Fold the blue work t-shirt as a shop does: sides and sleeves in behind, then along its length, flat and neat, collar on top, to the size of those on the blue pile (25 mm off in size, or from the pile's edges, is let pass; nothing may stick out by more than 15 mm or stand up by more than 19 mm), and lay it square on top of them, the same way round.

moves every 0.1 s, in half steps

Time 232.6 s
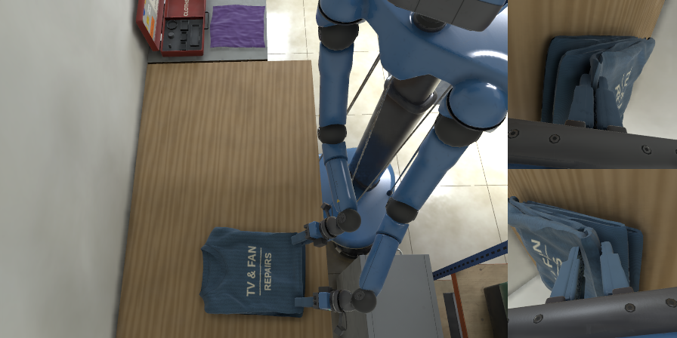C567 R527861332432572488573569499026e559819419 L526861281417555502445416501007e612822351

hold
R503498501 L502498499
R504498500499500498500 L504498500
R509498500497498495500 L509498500
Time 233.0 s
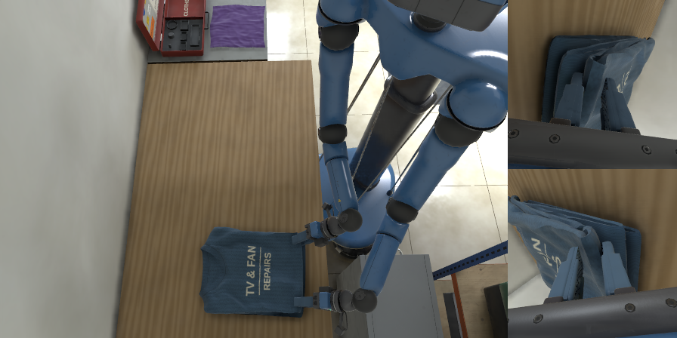C567 R528860333431571487572569498026e560819419 L526860281417555502445417501025e612823351

R512498501495496494500 L513498500
R515496499495496494500 L516496501
R518494500495496494500 L517496503
R517494503494494492500 L517496503499500498500
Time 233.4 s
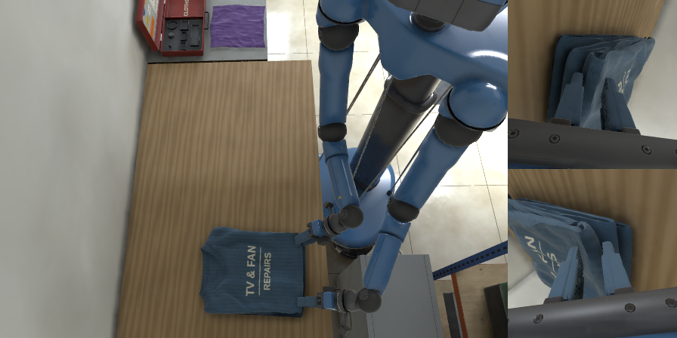C567 R531860332435574482576565498026e560820422 L530860281417555502445417501025e613823352

R516494501496494491500 L518494500
R515492499496496491500 L518490500
R516490501494498492500 L516490501502500499500
R514488502496498491500 L513488500501500497500
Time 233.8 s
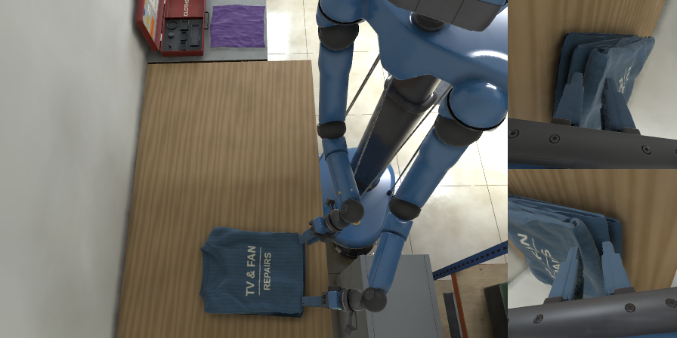C567 R535858333441577477580560498026e560821425 L534858281417556502444417501025e615824353

R513486500498498492500 L511486499
R509486500497498495503 L509486500499500498504
R508484498497498495500 L507484501501500497500
R506480499499498494507 L507480501500500496508
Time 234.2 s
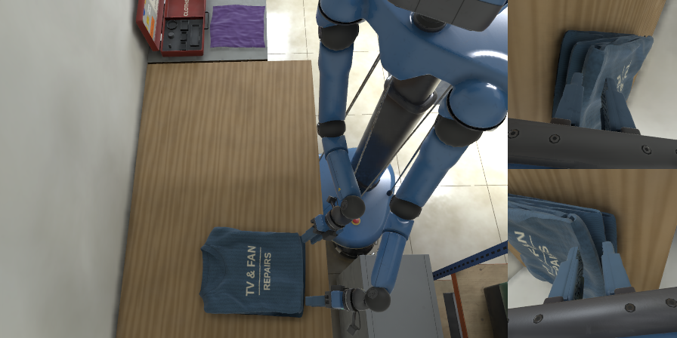C567 R537855333446580475583556498028e560822426 L536855281418558502442418501025e615824353

R504478500499500494500 L506478499500500496500
R505478502499500494504 L505478502500500496511
R504476500 L504476500500500496500
R504476500498500496504 L503476501500500496504
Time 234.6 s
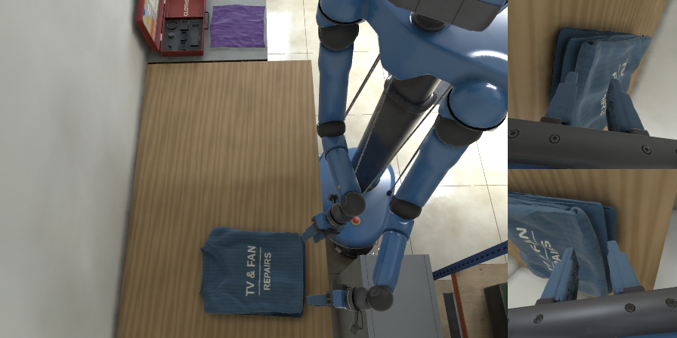C567 R538850333449582474585552498037e559821425 L537850281420561502439420501037e615824353

R503478501 L502478499500500496500
R501480502501500497500 L502478499500500496500
R500482500 L500480500
R500486500 L500486500499502498500
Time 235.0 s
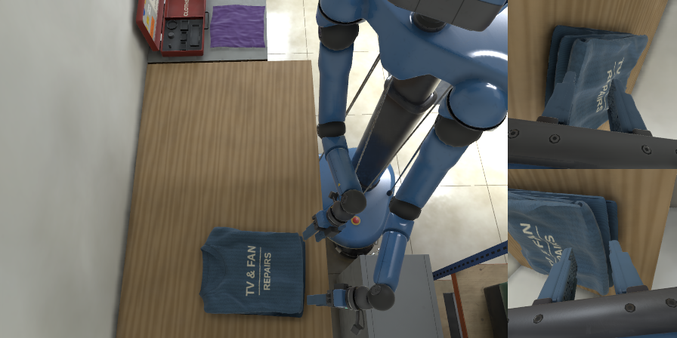C567 R539846333451583474586550498041e559821424 L538846281422563502437422501041e615823352

R500492500 L500492500
L500496500499500498500
hold
hold
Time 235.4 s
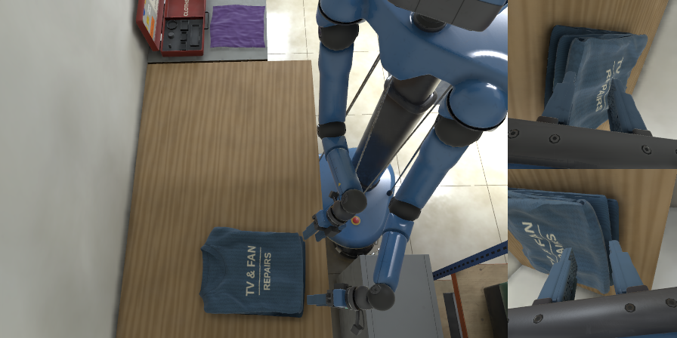C567 R539845333451583474586550498041e559821423 L537844281423564502436423502041e614823352

R494496510498498496500 L501500502
R486492522496498496504
R482492531495498494500
R478492533494496492508
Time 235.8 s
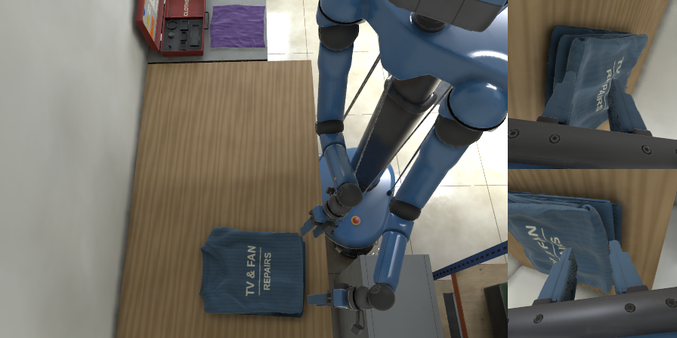C567 R537844336453584472588548498041e558823428 L538844281423564502436423502041e614823352

R474492537494496492500
R470492539494496492504
R467494541493494490500
R462496541493494490505
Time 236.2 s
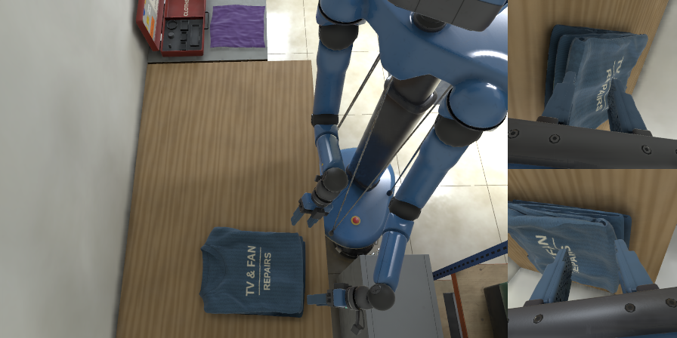C567 R530842345461585465591541499053e555826438 L538844281423564502436423502041e614823352

R458496541490496489500
R455498540490496489505
R452502539489496487500
R449504536487496487505
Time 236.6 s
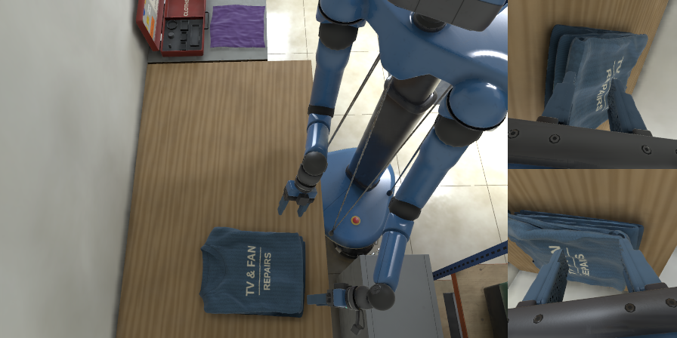C567 R521841353469585458594534500063e553828449 L538844281423564502436423502041e614823352

R444508536487496487500
R440512536487496487505
R438514533487498487500
R436516529487498487505
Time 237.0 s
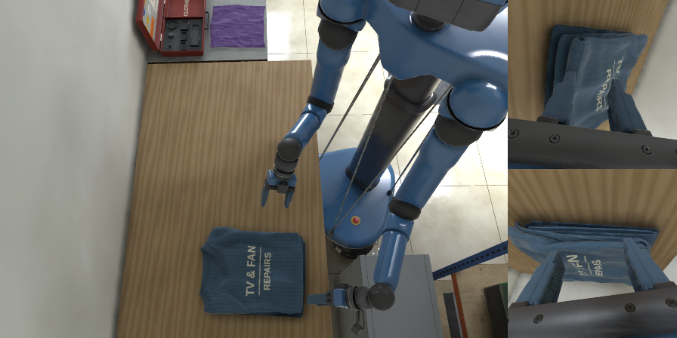C567 R508844361480583448597523500073e553829456 L538844281423564502436423502041e614823352

R436516525487496487500
R438516519487496487505
R439516512488498488500
R439514508488500490504
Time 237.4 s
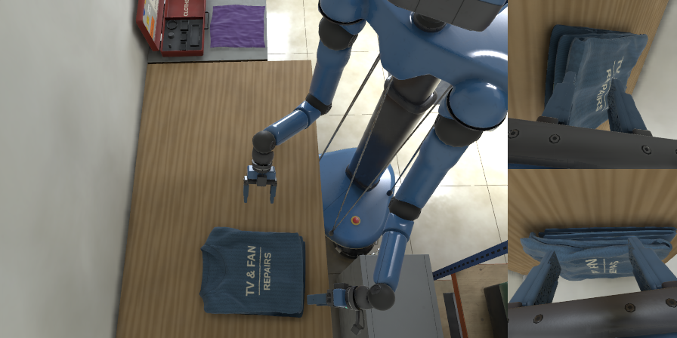C567 R493848366491578438599511501083e551829456 L538844281423564502436423502041e614823352

R443514506491500491500
R445514505492500493503
R448514503492500493500
R450512502493500495500
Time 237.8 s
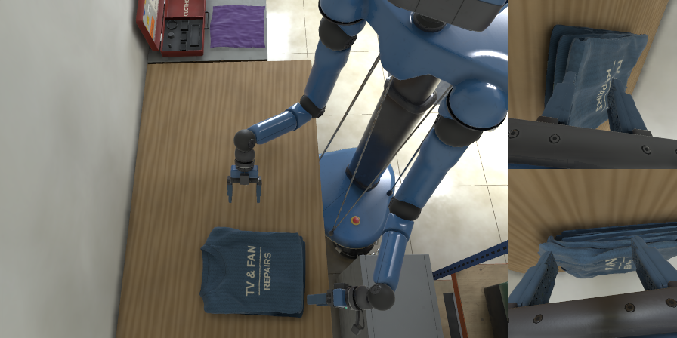C567 R480851367497574433600505501090e544828453 L538844281423564502436423502041e614823352

R453510501493500495500
R461510502495500494504
R467510501496498496500
R473508500496500497500
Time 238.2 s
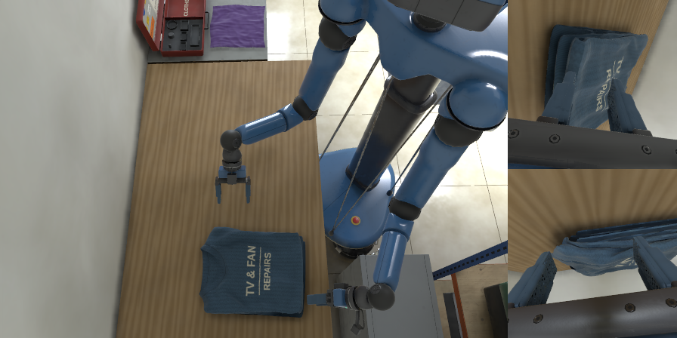C567 R471853367501571430600500501094e538826450 L538844281423564502436423502041e614823352

R484504499
R496500500500500500500
hold
hold
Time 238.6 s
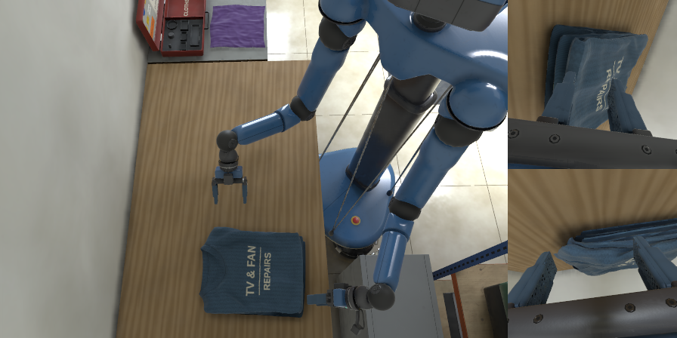C567 R469854367501571429600500501094e536826449 L538844281423564502436423502041e614823352

R499496498497508490500
R501494497496514482496
R501494497497518479500
R502494495496518478494
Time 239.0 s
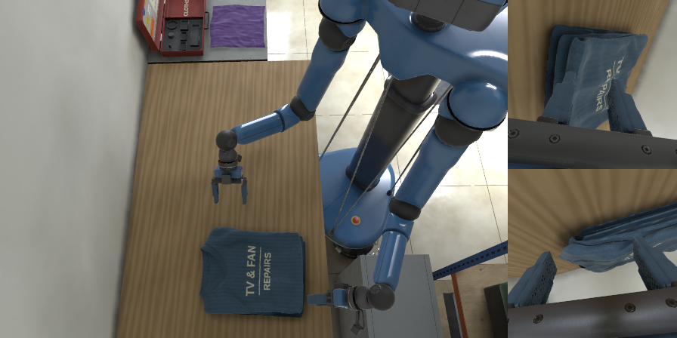C567 R469853367502568427599487490093e536826449 L538844281423564502436423502041e614823352

R502494495496518478500
R500494496496518478500
R500494496496518478500
R500494496496518478496
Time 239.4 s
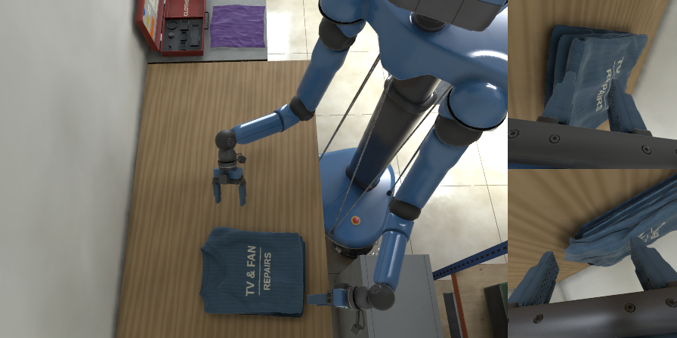C567 R469852365504565424592469478084e535826449 L538844281423564502436423502041e614823352

R501494493496520478500
R501494493495520476500
R502494495495518476500
R499494494496518478496
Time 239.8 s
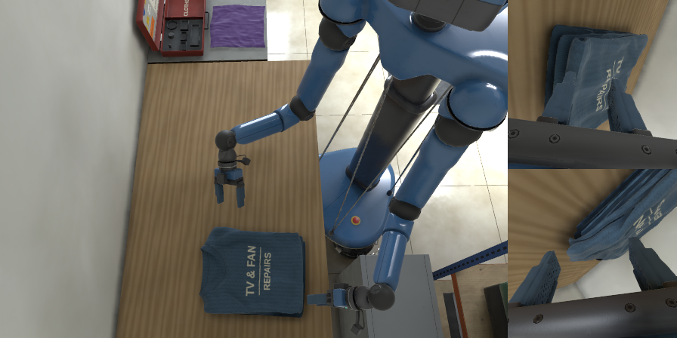C567 R469851364504562422581452466080e536826450 L538844281423564502436423502041e614823352

R499494494495520476500
R501494493495520476500
R501494493495520476500
R500494491495520476495
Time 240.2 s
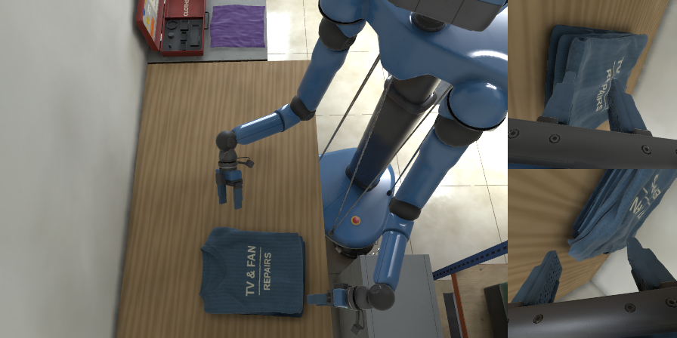C567 R469849362503558419564437457075e536826450 L538844281423564502436423502041e614823352

R500494491495520476500
R501494493497520475497
R501494493496518473500
R502494490493516472500
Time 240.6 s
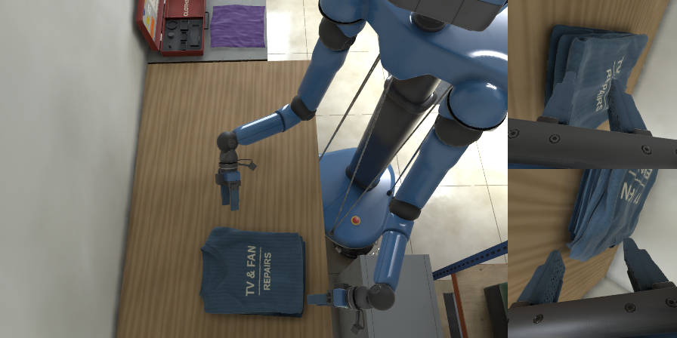C567 R469848360502555416543424451072e537826450 L538844281423564502436423502041e614823352

R502494490492516470500
R500494491492516470495
R499494489492516470500
R501496488492516470497
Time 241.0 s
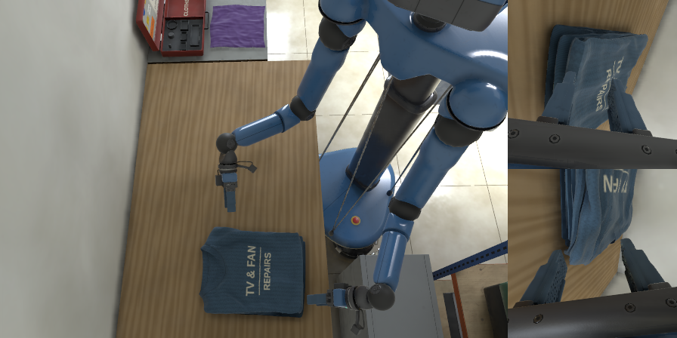C567 R469847358503549413518414452064e536826450 L538844281423564502436423502041e614823352

R501494488492516470500
R501494488494514470497
R501496488494514470500
R501496488493516472497
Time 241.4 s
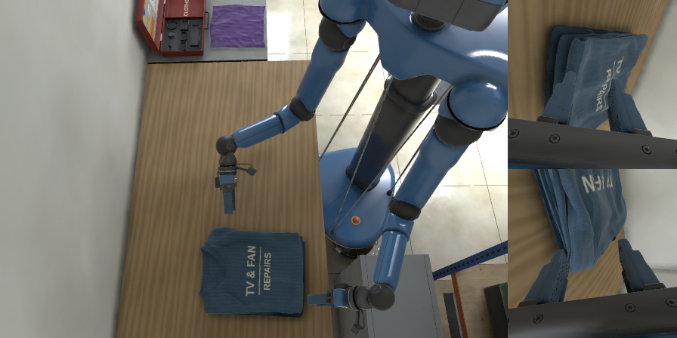C567 R470846355504544410492410456058e536826449 L538844281423564502436423502041e614823352

R501496488493516472500
R502494486492516470497
R500494487492516470500
R500496487494516470497
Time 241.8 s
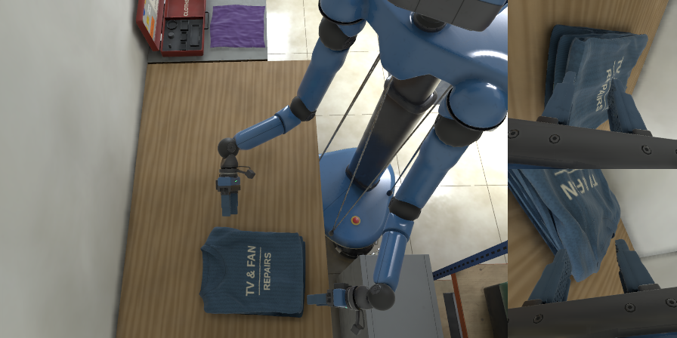C567 R470845352502538407467413464052e536826449 L538844281423564502436423502041e614823352

R500498487494516470500
R499498485492514470497
R501498484492512470500
R501498484492510470500
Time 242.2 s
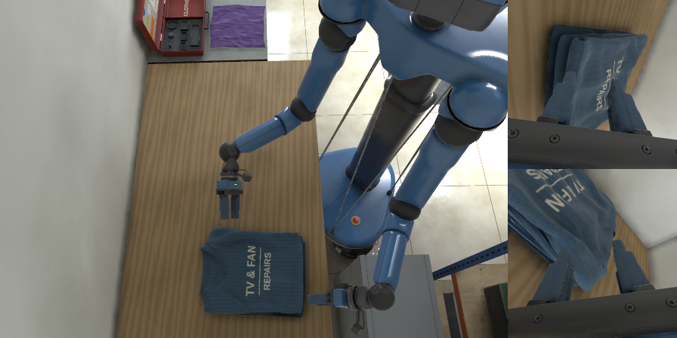C567 R470845349500533405444422473049e536826448 L538844281423564502436423502041e614823352

R502498486492508470500
R501498484493508468495
R501500484493506468500
R502502481492506470497
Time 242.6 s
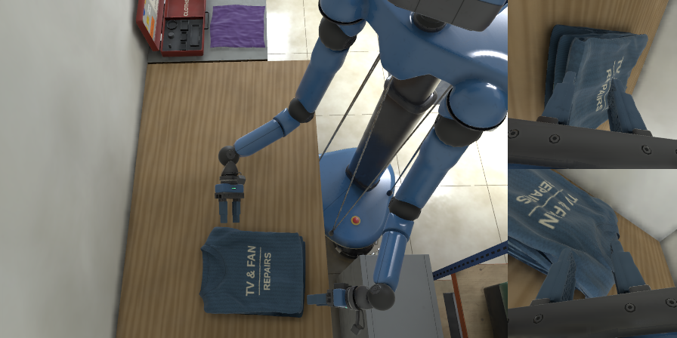C567 R470845345502527404425437481041e535825447 L538844281423564502436423502041e614823352

R502502481492508470500
R502502481492508470497
R500504482492508470500
R500504482492508470500
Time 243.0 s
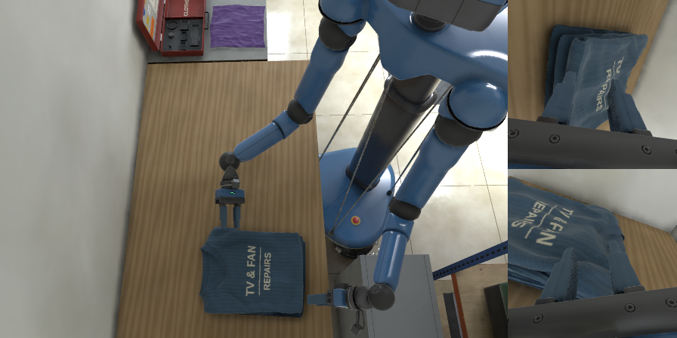C567 R470846341502521402413452488038e533825445 L538844281423564502436423502041e614823352

R501504479492506470500
R501504479493506472495
R499504480495506471500
R499506480495506471500
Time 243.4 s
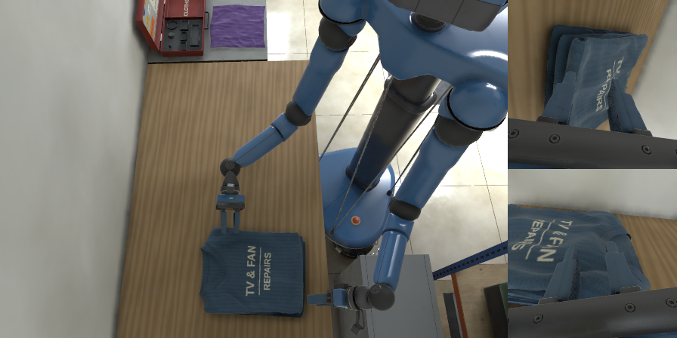C567 R470847336501515401403476495033e532824443 L538844281423564502436423502041e614823352

R501504479493508472500
R501506479493508472495
R500506482494506474500
R500506482493506477500
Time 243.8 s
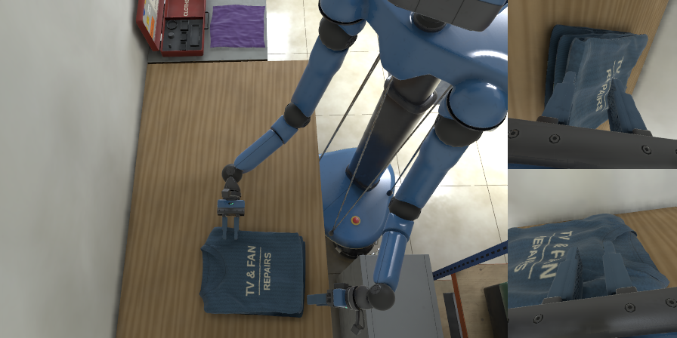C567 R470848332499510400400496501028e530823440 L538844281423564502436423502041e614823352

R501504488496504487500
hold
hold
R501500502500500500500
R500504500
